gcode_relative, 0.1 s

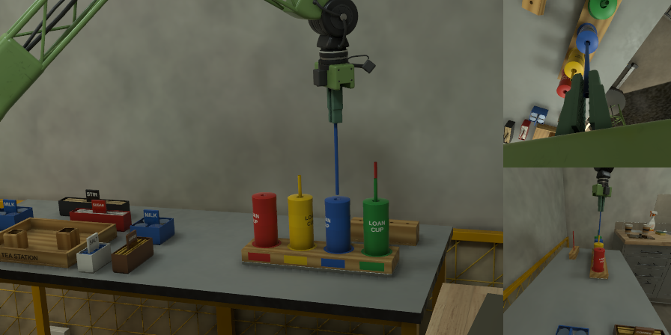R 976 -28 338, 0 0 -100, -3 -100 0, 7. Base. Camera 192 -1574 675, 34 91 -24, 93 -36 -5

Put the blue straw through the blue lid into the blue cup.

G91 G1 X0.1 Y0.0 Z-5.9 A0.0 B0.0 C0.0 S8.0
